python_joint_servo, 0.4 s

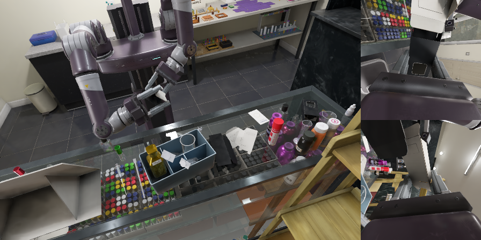R joints -2 73 0 75 -86 -104 101, 527 40 270, -10 96 24, -35 -26 90, 52. L joints 0 27 19 130 105 52 67, 384 17 192, 25 -76 -59, -29 -65 71, 55. Torso joints 942. Base. Camera 1073 14 682, -70 10 -70, 24 96 -11
right.servo_j([-0.028, 1.270, -0.005, 1.307, -1.504, -1.819, 1.770])
right.gripper.move(0.052)
left.servo_j([-0.005, 0.465, 0.336, 2.263, 1.841, 0.912, 1.162])
left.gripper.move(0.055)
torso.move(0.942)
base.move(0.000, 0.000, 0.000)

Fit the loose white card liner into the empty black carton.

right.servo_j([-0.012, 1.342, 0.004, 1.254, -1.528, -1.912, 1.769])
right.gripper.move(0.049)
left.servo_j([-0.004, 0.464, 0.337, 2.265, 1.841, 0.913, 1.161])
left.gripper.move(0.051)
